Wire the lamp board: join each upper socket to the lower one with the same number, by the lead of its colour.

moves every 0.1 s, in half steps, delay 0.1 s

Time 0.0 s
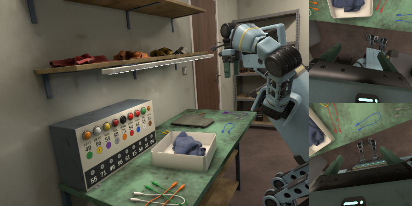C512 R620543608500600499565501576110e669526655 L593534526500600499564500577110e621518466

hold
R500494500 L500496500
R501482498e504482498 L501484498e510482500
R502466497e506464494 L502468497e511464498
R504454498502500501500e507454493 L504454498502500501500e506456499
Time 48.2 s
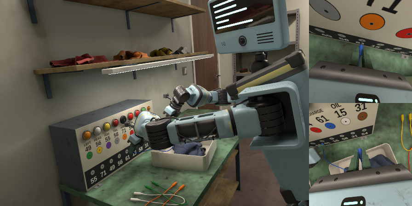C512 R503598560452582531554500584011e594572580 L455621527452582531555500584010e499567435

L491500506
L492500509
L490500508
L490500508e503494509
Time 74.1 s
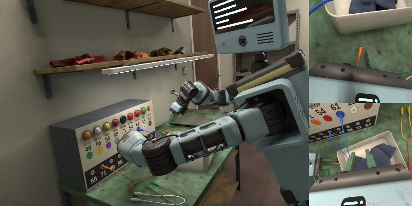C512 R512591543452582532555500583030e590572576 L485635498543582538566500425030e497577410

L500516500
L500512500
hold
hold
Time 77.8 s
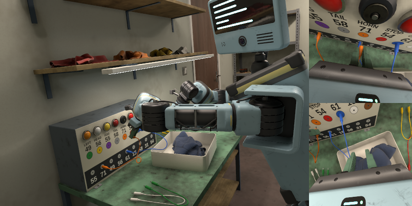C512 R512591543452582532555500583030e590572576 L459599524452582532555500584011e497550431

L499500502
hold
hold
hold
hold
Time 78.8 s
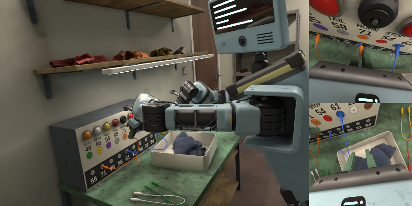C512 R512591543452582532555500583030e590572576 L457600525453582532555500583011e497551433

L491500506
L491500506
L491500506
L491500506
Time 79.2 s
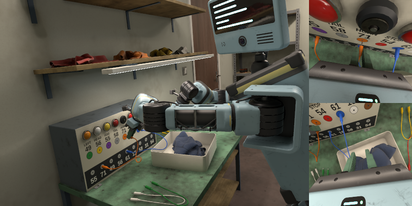C512 R512591543452582532555500583030e590572576 L455600527452582532555500583011e498551435

L491500506
L490500508
L489500509
L486500510
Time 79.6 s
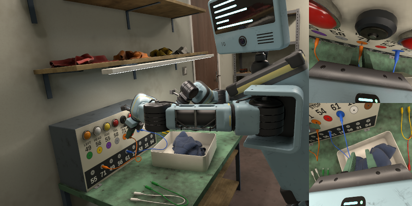C512 R512590543452582532555500583030e590572576 L453600528453582531555500584011e498551436

L486500510
L486500510
L482500512
L478500514
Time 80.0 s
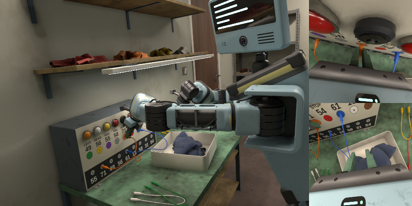C512 R512590543452582532555500583030e590572576 L452600528453583530555500584011e499552438

L477502516
L478502514
L496502502502500501500
hold
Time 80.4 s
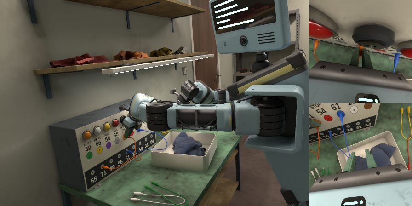C512 R513590543452582532555500583030e590572576 L451600529454584530555500584011e499552440

hold
hold
hold
hold
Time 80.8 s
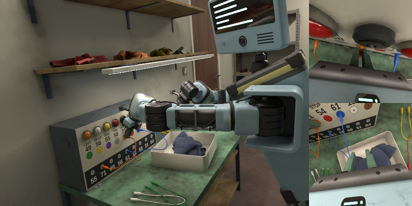C512 R512590543452582532555500583030e590572576 L451600529454583530555500584011e499552439

L499500502502500504500
L502500501
hold
hold
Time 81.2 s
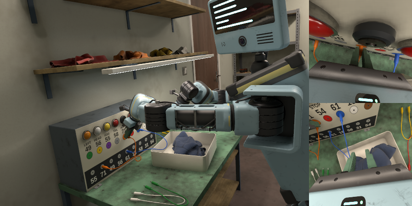C512 R512591543452582532555500583030e590572576 L451600529452582531555500584011e499552438

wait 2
L503500499502500501516
hold
L498498499500500500500
L498500499
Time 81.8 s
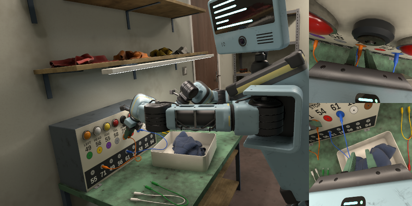C512 R512591543452582532555500583030e590572576 L452600529452582531555500584027e498552438

L500500500
hold
hold
R499504502500510500500 L508490496
R501510503500522500500 L516480487
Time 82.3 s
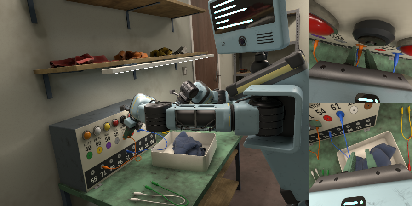C512 R512591544452582532556500583030e590572576 L452600529452582531555500584027e498552437

R501520503500542500500e476482482 L528464473
R502530504498558499500e467460478 L531456461
R502530504500566500500e461454469 L516460451
R506532502501566498500e461460464 L497476447
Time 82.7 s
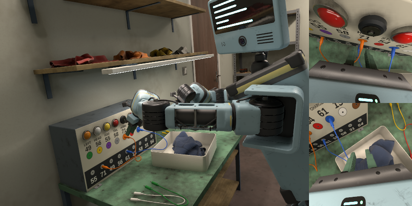C512 R512595545466582546580500559030e583566571 L458592522452582531555500584027e496547428

R504524501500550500500e470468470 L486488459
R503514499500532500500e484474484 L486498474
R503504502498516499500e491484492 L492498490
R503502499 L498500496
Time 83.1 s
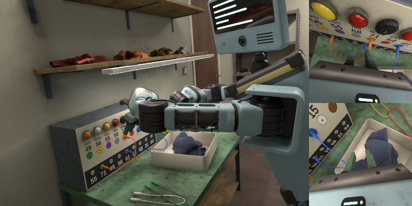C512 R513600545483582555595500530030e579561566 L455590515452582531555500584027e495547421

hold
hold
B500500501
B500500508
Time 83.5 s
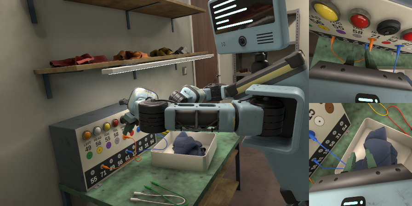C512 R513600545484582555596500529030e579561566 L455590514452582531555500584027e495547421

B499501520
B498501535
B498501549
B498502560
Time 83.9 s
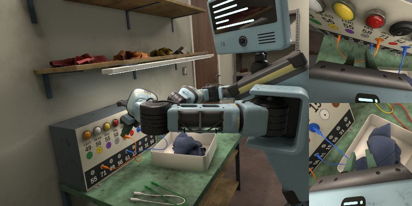C512 R507600536479582553593500536030e569561561 L451590501450582528548500588027e499547409

B498502567
B498502572
B498502574
B497502572
